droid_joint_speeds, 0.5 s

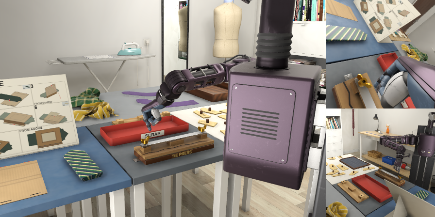R joints 88 66 -95 123 51 -67 67, 485 -222 110, 0 0 -100, 100 -3 0, 0, tips 18 37 67, 14 40 105, 5 36 62, -8 34 56, -19 33 50. Torso joints 615. Base. Camera -66 622 485, 49 -82 -29, -86 -51 0

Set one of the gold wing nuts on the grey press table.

[0.00, 0.00, 0.00, 0.00, 0.00, 0.00, 0.00, 0.25, -0.009, -0.081, 0.074, 0.006, 0.087, 0.002, 0.000, 0.080, 0.084, 0.000, 0.000, 0.000, 0.000, 0.000, 0.000, 0.000, 0.000, 0.000, 0.000]
